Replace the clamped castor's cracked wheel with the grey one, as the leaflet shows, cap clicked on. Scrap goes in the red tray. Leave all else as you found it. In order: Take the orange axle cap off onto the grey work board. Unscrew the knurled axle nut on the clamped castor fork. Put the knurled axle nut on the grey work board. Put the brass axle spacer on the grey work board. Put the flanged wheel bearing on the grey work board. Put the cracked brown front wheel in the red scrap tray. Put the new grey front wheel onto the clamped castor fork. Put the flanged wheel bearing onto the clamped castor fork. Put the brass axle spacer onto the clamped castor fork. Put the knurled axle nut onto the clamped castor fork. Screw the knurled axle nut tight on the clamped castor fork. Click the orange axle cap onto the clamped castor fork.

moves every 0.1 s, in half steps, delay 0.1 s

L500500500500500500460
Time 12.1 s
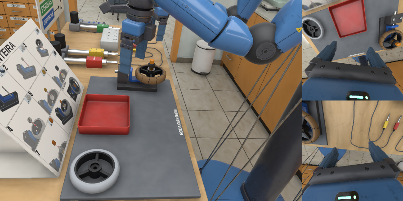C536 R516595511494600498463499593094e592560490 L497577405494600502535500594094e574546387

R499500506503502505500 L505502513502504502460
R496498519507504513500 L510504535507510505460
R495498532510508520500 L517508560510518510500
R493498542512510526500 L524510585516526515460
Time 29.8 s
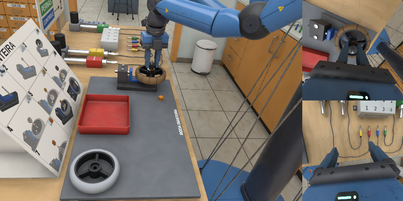C536 R512594528459589518481472594094e607563487 L513606460500600500593500536027e577540412

hold
hold
L502500500500500500500
L502500500
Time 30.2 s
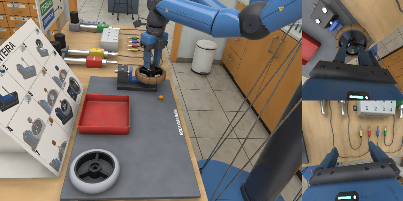C536 R512594528459589518481472594094e607563487 L513605460500600500578500562038e577540412

hold
L500500500
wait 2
L500500500500550500500
L500500500500600500500
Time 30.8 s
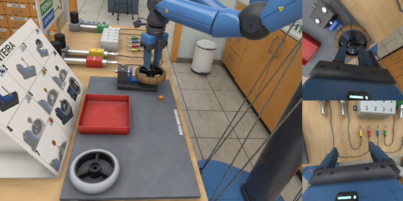C536 R512594528459589518481472594094e607563487 L513606460500600500578500563038e577540412

L500498500500616500500
L502498500500616500500
L502500500500616500500
L500500500500618500500
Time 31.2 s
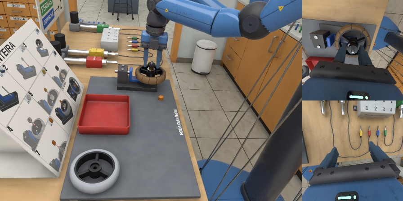C536 R512594528459589518481472594094e607563487 L513606460500600500599500486038e577540412

L500498500500618500500
L500498498500618500500
L500500498500618500500
L500500500500616500500
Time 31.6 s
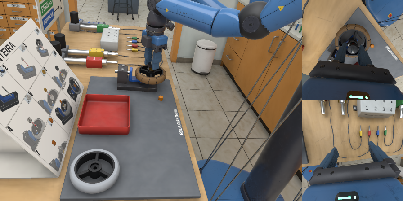C536 R512594528459589518481472594094e607563487 L513606459500600500551500414038e577540412

L502500500500616500500
L502500500500618500500
L500500500500618500500
L500500500500618500500
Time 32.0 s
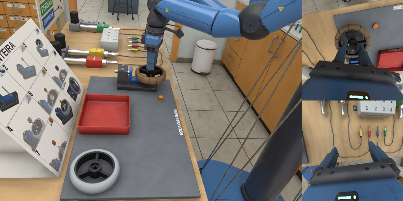C536 R512594528459589518481472594094e607563487 L514606459500600500465500406038e577540412

L500498500500618500500
L500498500500616500500
L500500500500616500500
L500500500500618500500
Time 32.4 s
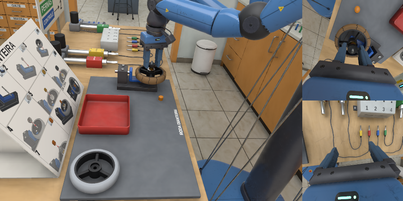C536 R512594528459589518481472594094e607563487 L513606459500600500405500469038e577540412

L500500500500618500500
L500500500500618500500
L500498500500616502500
L500498500500616502500
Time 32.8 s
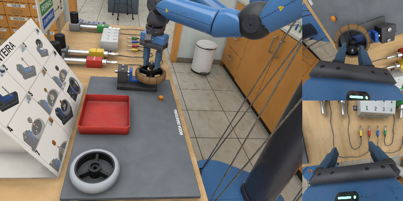C536 R512594528459589518481472594094e607563487 L513606459500600500417500555038e577540412

L502500500500618500500
L502500500500610500462
L500500500500568500500
hold
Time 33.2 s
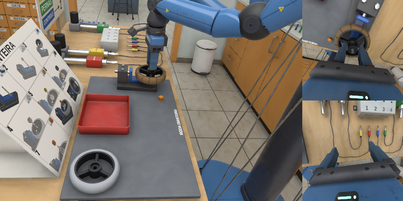C536 R512594528459589518481472594094e607563487 L513606459500600500489500599038e578540412

L500498500500504500500
L500498500500500500500
hold
L500498500500490500500
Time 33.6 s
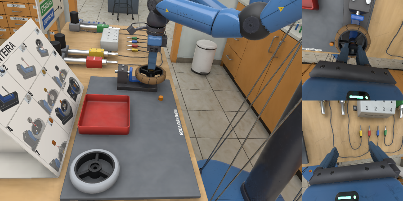C536 R512594528459589518481472594094e607563487 L513606459500600500499500600027e577540412

L500498500500450500500
L500498500500406500500
L500498500500386500500
L500498500500384500500
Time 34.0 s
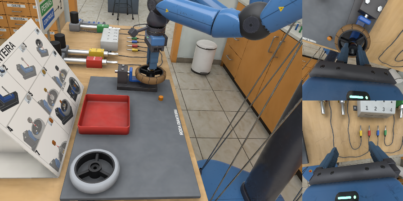C536 R512594528459589518481472594094e607563487 L513606459500600500462500593027e578540412

L500498500500384500500
L500498500500382500500
L500498500500382500500
L500498500500382500500
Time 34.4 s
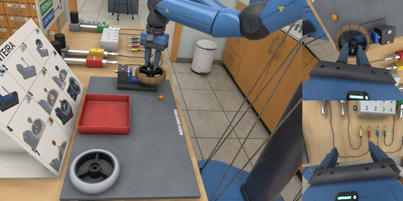C536 R512594528459589518481472594094e607563487 L513606459500600500404500529027e578540412

L500498500500382500500
L500498500500382500500
L500498500500382500500
L500498500500384500500
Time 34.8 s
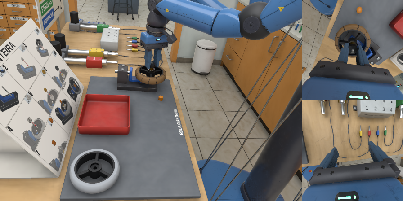C536 R512594528459589518481472594094e607563487 L514606459500600500418500443027e578540412

L500498500500384500500
L500498500500382500500
L500498500500382500500
L500498500500382500500
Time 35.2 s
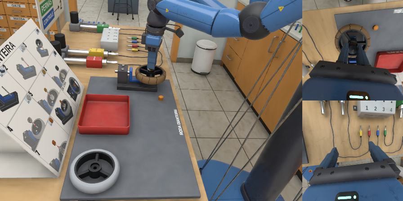C536 R512594528459589518481472594094e607563487 L514606459500600500493500400027e577540412

L500498500500382500500
L500498500500382500500
L500498500500382500500
L500498500500382500500
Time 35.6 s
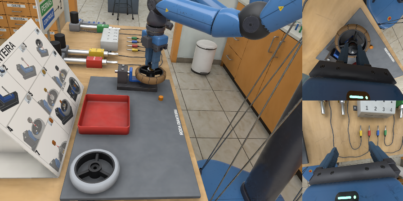C536 R512594528459589518481472594094e607563487 L514606460500600500573500432027e577540412

L500498500500382500500
L500498500500384500500
L500498500500384500500
L500498500500390500511
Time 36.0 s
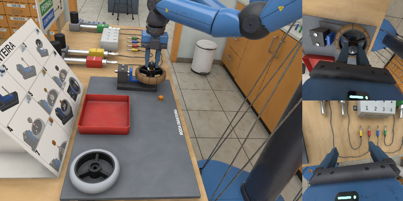C536 R512594528459589518481472594094e607563487 L514605460500600500599500515027e577540412

L500498500500432500500
L500498500500476500500
hold
hold
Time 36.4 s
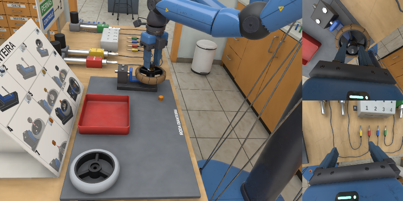C536 R512594528459589518481472594094e607563487 L513605460500600500578500563038e577540412

hold
L502500500500550500500
L502500500500600500500
L500500500500616500500
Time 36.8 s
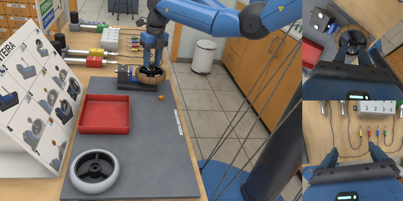C536 R512594528459589518481472594094e607563487 L514605460500600500591500540038e577540412

L500500500500618500500
L500500498500618500500
L502500498500616500500
L500500500500616500500
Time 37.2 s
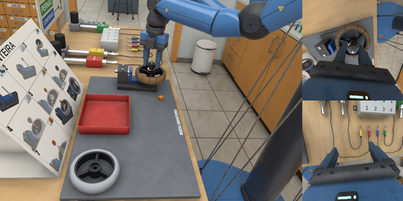C536 R512594528459589518481472594094e607563487 L513605459500600500589500454038e577540412

L500500500500618500500
L500498500500618500500
L502498500500618500500
L500500500500618500500
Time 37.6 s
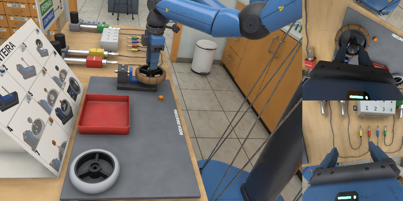C536 R512594528459589518481472594094e607563487 L513605459500600500520500402038e577540412

L500500500500618500500
L500498500500616500500
L502500500500616500500
L500500500500618500500
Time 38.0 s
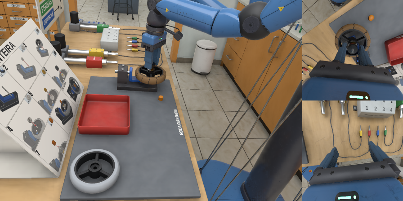C536 R512594528459589518481472594094e607563487 L513605459500600500436500423038e577540412

L500500500500618500500
L500498500500616500500
L500500500500616500500
L500500500500618500500
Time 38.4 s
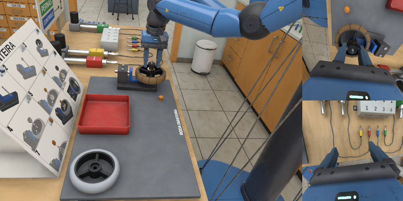C536 R512594528459589518481472594094e607563487 L513605459500600500400500502038e577540412

L500498500500618502500
L500498500500616502500
L502500500500616500500
L502500500500618500500
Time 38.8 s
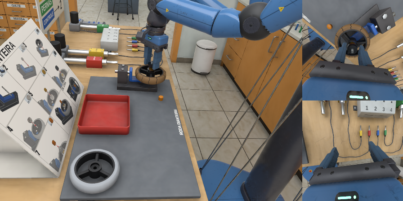C536 R512594528459589518481472594094e607563487 L513605460500600500439500579038e578540412

L500500500500610500462
L500500500500568500500
hold
hold
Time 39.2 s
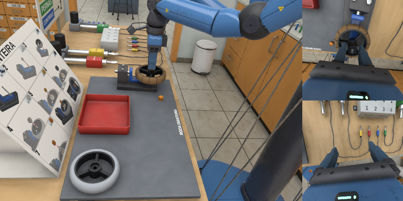C536 R512594528459589518481472594094e607563487 L513605460500600500499500600038e577540412

L500498500500500500500
L500498500
L500498500500492500500
L500498500500450500500
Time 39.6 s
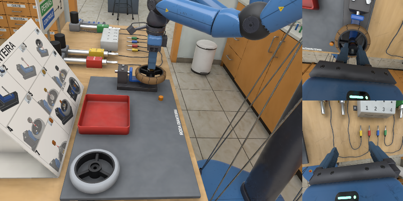C536 R512594528459589518481472594094e607563487 L513605459500600500498500600028e577540412

L500498500500406500500
L500498500500386500500
L500498500500384500500
L500498500500382500500
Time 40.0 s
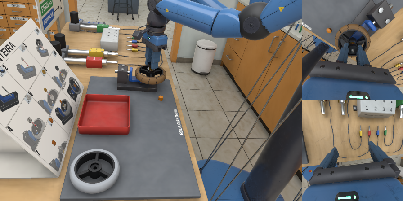C536 R512594528459589518481472594094e607563487 L513605459500600500434500576028e578540412

L500498500500382500500
L500498500500382500500
L500498500500382500500
L500498500500382500500
